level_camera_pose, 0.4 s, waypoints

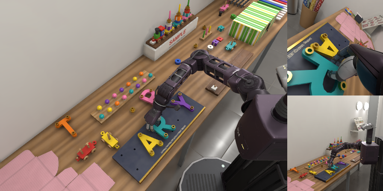R 46 933 526, 5 100 -3, -70 1 -72, 17, tips 12 23 105, 20 52 106, 6 53 105, -8 35 47, -18 35 43. Base. Camera 994, 0 79 61, 100 1 0
R511733381505600497430501428017t500500500i500500500m500500500r500500500l500500500 B500500500

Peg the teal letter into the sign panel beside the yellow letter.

R511738381508600496429502429003t504516496i498490497m500494498r500501499l500501500
